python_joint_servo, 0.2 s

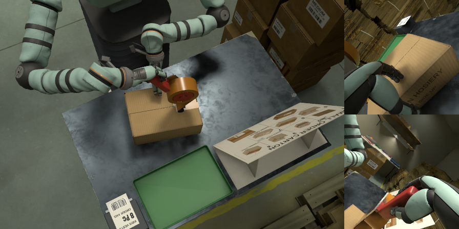R joints 52 49 -26 106 -101 76 137, 452 -78 1143, 1 41 -91, 24 89 40, 16, tips 14 25 104, 19 54 105, 4 54 104. L joints 47 18 -66 115 51 -116 108, 362 -43 915, 1 -1 -100, -96 27 -1, 63, tips 13 -1 104, 17 -77 105, 3 -77 104. Torso joints 316. Base. Camera 912 -281 2092, -32 19 -93, 46 89 2
right.servo_j([0.906, 0.853, -0.455, 1.857, -1.761, 1.322, 2.389])
right.gripper.move(0.016)
right.move_thumb(0.014, 0.025, 0.104)
right.move_index(0.019, 0.054, 0.105)
right.move_middle(0.004, 0.054, 0.104)
left.servo_j([0.818, 0.321, -1.160, 2.008, 0.891, -2.018, 1.889])
left.gripper.move(0.063)
left.move_thumb(0.013, -0.001, 0.104)
left.move_index(0.017, -0.077, 0.105)
left.move_middle(0.003, -0.077, 0.104)
torso.move(0.316)
base.move(0.000, 0.000, 0.000)

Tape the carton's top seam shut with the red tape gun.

right.servo_j([0.809, 0.908, -0.381, 1.877, -1.678, 1.327, 2.297])
right.gripper.move(0.001)
right.move_thumb(0.019, 0.059, 0.087)
right.move_index(0.017, 0.031, 0.095)
right.move_middle(0.004, 0.041, 0.099)
left.servo_j([0.819, 0.319, -1.162, 1.986, 0.902, -2.002, 1.877])
left.gripper.move(0.064)
left.move_thumb(0.013, -0.002, 0.104)
left.move_index(0.018, -0.078, 0.105)
left.move_middle(0.003, -0.078, 0.105)
